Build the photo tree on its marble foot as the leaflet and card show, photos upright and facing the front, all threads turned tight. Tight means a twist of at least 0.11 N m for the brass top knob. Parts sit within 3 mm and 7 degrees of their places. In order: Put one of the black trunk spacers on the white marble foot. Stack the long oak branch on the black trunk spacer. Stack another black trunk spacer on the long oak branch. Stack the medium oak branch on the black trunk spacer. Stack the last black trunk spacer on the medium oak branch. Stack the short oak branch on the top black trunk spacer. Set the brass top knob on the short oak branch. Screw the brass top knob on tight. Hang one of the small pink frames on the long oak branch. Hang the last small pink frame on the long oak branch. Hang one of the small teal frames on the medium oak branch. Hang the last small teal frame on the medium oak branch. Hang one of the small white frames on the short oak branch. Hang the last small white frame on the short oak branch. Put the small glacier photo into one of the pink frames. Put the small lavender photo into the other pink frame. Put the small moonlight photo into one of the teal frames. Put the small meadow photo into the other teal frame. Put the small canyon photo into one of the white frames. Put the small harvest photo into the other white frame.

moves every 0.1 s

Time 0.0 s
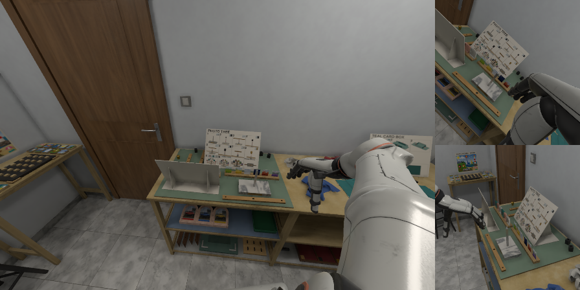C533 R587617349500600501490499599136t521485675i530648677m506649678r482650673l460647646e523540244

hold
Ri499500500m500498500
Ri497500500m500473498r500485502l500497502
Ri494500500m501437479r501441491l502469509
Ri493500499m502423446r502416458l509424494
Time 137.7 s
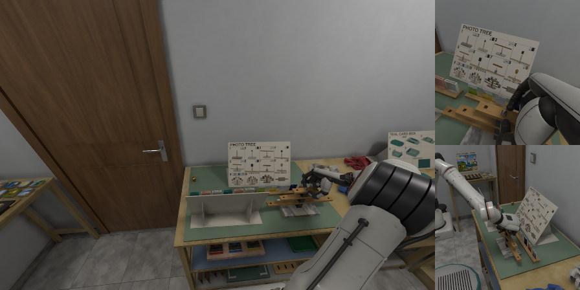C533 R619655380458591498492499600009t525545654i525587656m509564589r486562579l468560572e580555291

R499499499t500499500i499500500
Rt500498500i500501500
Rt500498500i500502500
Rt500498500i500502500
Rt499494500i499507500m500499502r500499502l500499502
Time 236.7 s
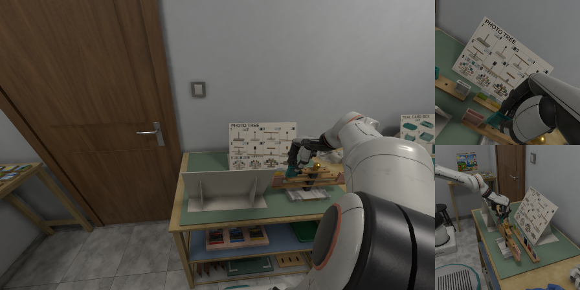C533 R590609377497600503497497600007t521551677i534578679m509579678r486561580l469559572e539538259

R500501501
R499501502
R498501501
R498501500
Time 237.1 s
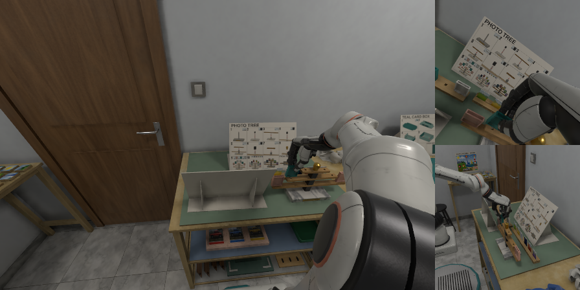C533 R590609378497600503497497600006t521551677i534578679m509579678r486561580l469559572e539538260

R498501499
hold
R500502499
R501502499
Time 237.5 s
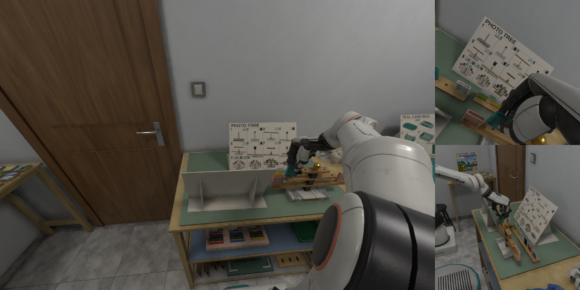C533 R590610378497600503497497600006t521551677i534578679m509579678r486561580l469559572e539538259

hold
hold
R500503500
R500505500
R500507499
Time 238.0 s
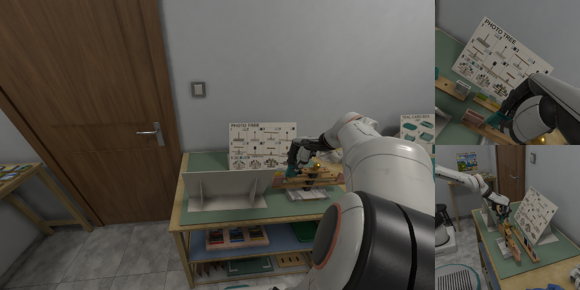C533 R590610378497600503497497600006t521551677i534578679m509579678r486561580l469559572e539538259

R500499500
R500499500
hold
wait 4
R499499499500500499500
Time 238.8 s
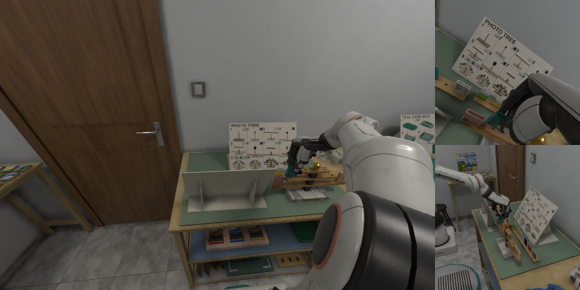C533 R590609378497600503497497600006t521551677i534578679m509580678r486561580l469559572e539538259

R499498499499501498500
R499498500
hold
R501501500
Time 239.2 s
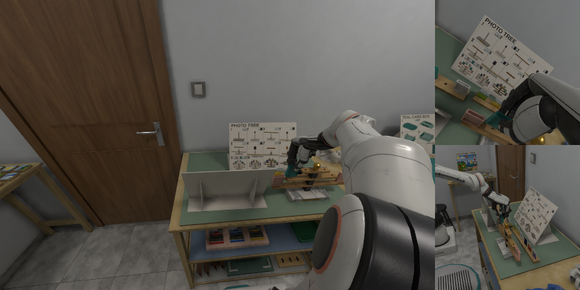C533 R590609378498600502498498600007t521551677i534578679m509580678r486561580l469559572e538538259

R501504500
R500505499
R500499499
R500499500
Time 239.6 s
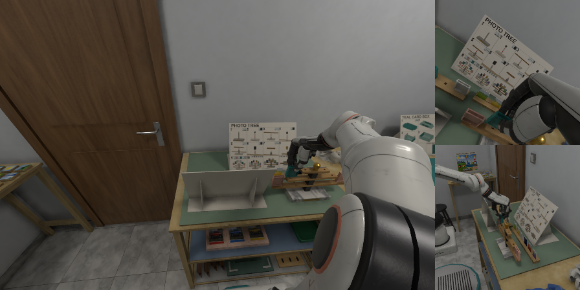C533 R590609378498600502498498600007t521551677i534578679m509580678r486561580l469559572e538538259

hold
hold
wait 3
R500498499499499500500
R500497499497498501500
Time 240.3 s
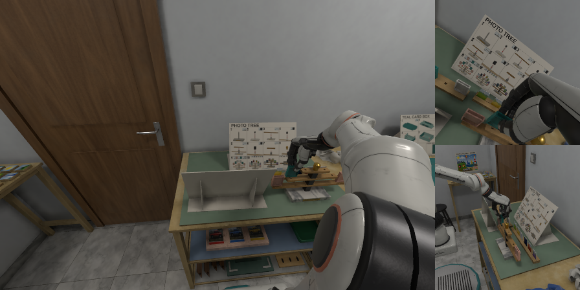C533 R590609378498600501498498600007t521551677i534578679m509580678r486561580l469559572e539538259

R500498500
R500500500
R499502499
R500504499
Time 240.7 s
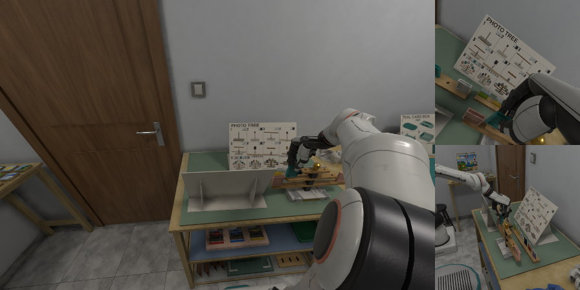C533 R590609377498600499497501600007t521551677i534578679m509580678r486561580l469559572e540538261

R500505500
R500499500
hold
hold
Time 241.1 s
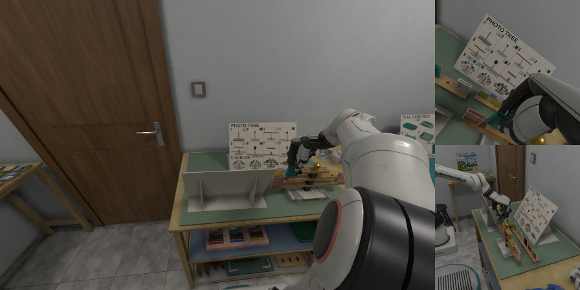C533 R590609378498600499496501600007t521551677i534578679m509580678r486561580l469559572e540538261

R499500499
hold
hold
R500499500
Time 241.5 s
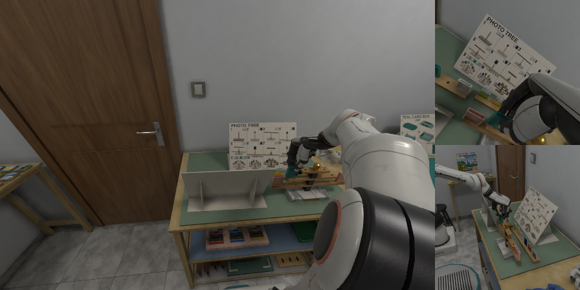C533 R590610377498600499497501600007t521551677i534578679m509579678r486561580l469559572e539538260

R500499501t504519494i498491497
R499500501
R498500499
hold
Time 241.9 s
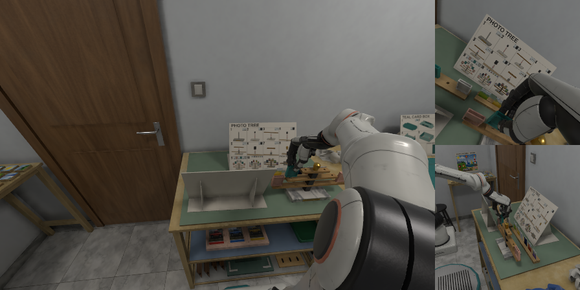C533 R590609378498600499497501600007t522551677i534579679m509579678r486561580l469559572e540538261

R500500498
R501500498
R501500498
R501501499
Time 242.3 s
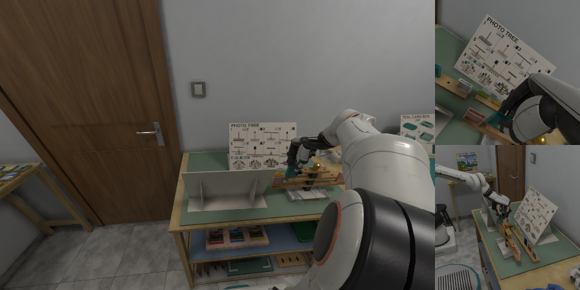C533 R590609377498600499496500600007t522551677i534579679m509579678r486561580l469559572e539538260

R502501500
hold
R501501501
R500501502
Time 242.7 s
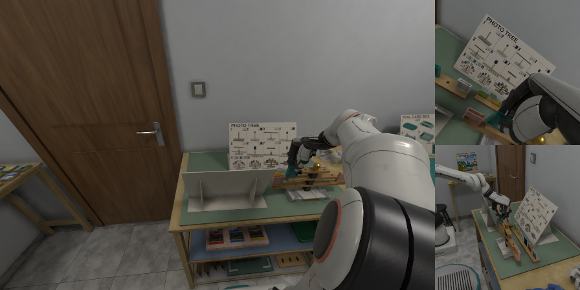C533 R591610377497600499496500600007t522551677i534578679m509579678r486561580l469559572e540538261

hold
R499501501
R498501500
R498501499
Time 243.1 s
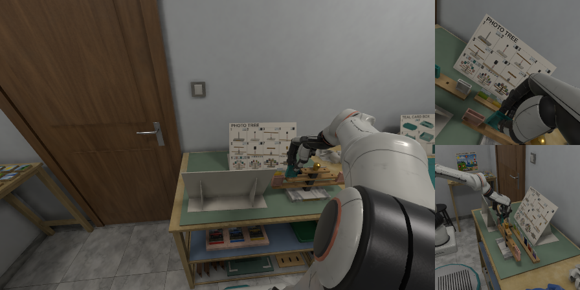C533 R590610378497600499497501600007t522551677i534579679m509579678r486561580l469559572e540538261

hold
R500502499
R501502499
hold
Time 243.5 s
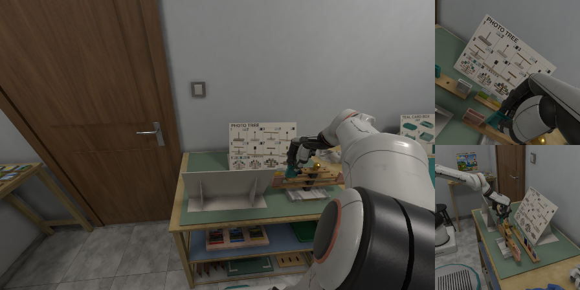C533 R590610378498600499497500600007t522551677i534579679m509579678r486561580l469559572e540538261

R500502499
hold
hold
R500503500
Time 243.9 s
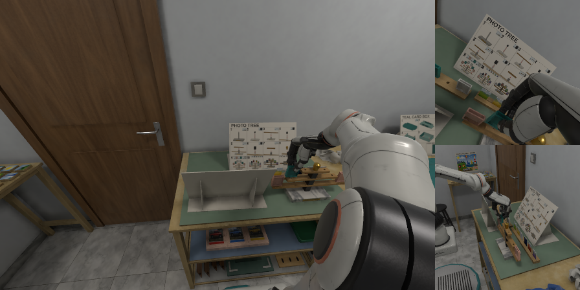C533 R590610378498600500497500600007t522551677i534579679m509579678r486561580l469559572e540538261

R500505500
R500507499
R500499500t502519494m499492497
R500499500
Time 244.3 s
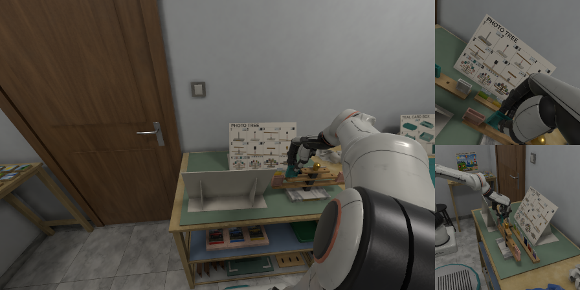C533 R590609378498600499497500600007t522551677i534579679m509580678r486561580l469559572e540538261

hold
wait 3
R500500499
R500499498501498500500
R500498498502497500500
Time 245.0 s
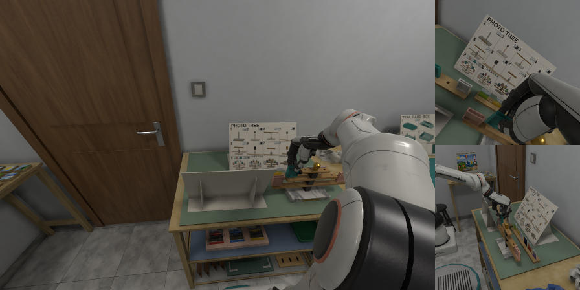C533 R590609377498600500495500600007t521551677i534579679m509580678r486561580l469559572e540538261

hold
hold
R499502499
R499504499
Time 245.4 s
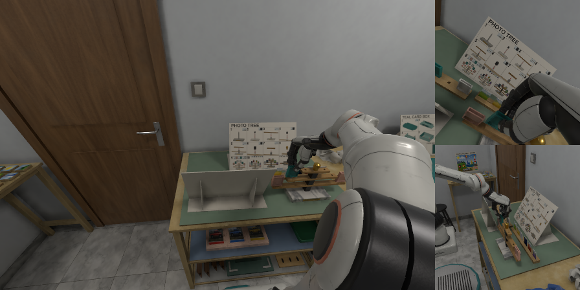C533 R590609377498600501494499600007t521551677i534579679m509580678r486561580l469559572e539538260

R500505500
R500499500
hold
hold
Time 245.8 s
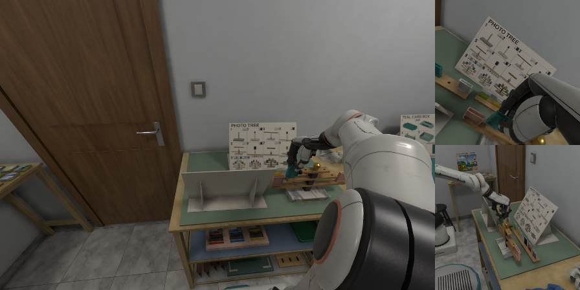C533 R590609377498600501494499600007t521551677i534579679m509580679r486561580l469559572e539538260

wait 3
R500499499
R500497498500498501500
R500495498500497501500
R500498499
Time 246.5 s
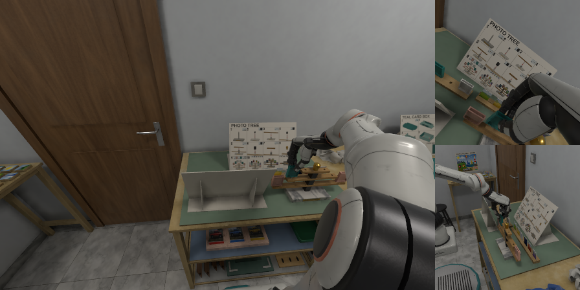C533 R590608377497600501491499600007t521551677i534579679m509580679r486561580l469559572e540538261

R500502499500499500500
R500504500
R500505500
R500505499
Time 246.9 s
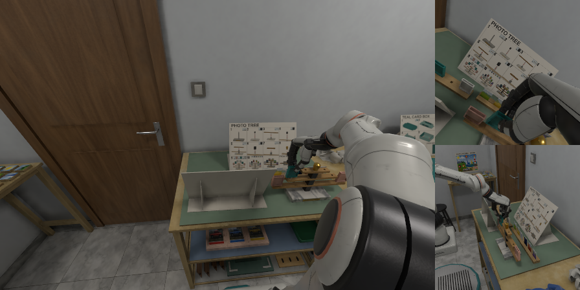C533 R590610377497600501491499600006t521551677i534579679m509580678r486561580l469559572e540538261

R500499499
hold
hold
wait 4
R500498499
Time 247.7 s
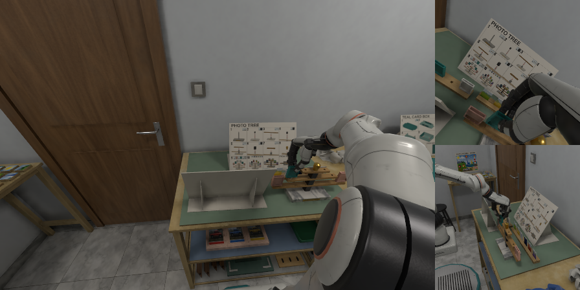C533 R590609377497600501491499600007t521551677i534579679m509580679r486561580l469559572e540538261

R500497499
hold
hold
R500502500
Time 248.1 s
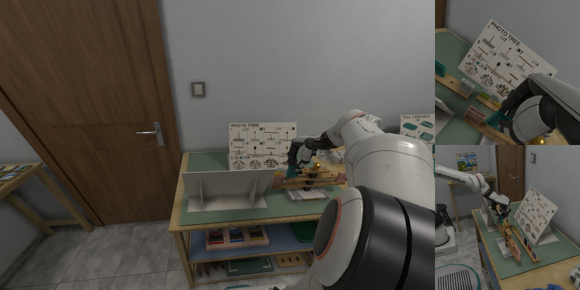C533 R590609377497600501491499600007t521551677i534579679m509580679r486561580l469559572e540538261

R500505500
R500506499
R500499499
hold
